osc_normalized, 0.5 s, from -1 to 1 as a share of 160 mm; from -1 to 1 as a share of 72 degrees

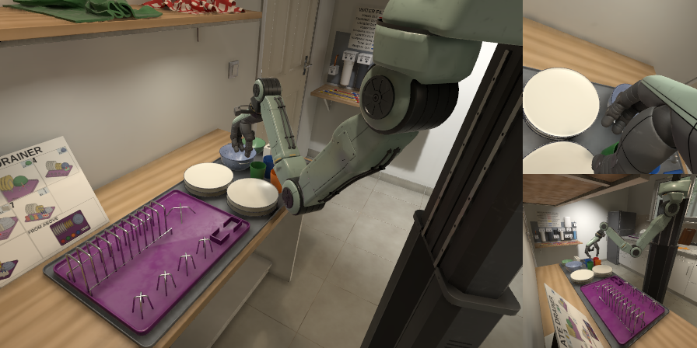R 425 -473 193, -9 11 -99, 63 -77 -14, 42, tips 19 26 148, 31 86 150, 8 87 150, -14 48 80. Base. Camera 243 544 726, 9 -85 -52, -98 -16 9

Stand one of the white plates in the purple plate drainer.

[0.001, -0.002, -0.098, 0.000, 0.000, 0.000, 0.27, 0.000, 0.000, 0.000, 0.000, 0.000, 0.000, 0.000, 0.000, 0.000, 0.000, 0.000, 0.000, 0.000, 0.000, 0.000]
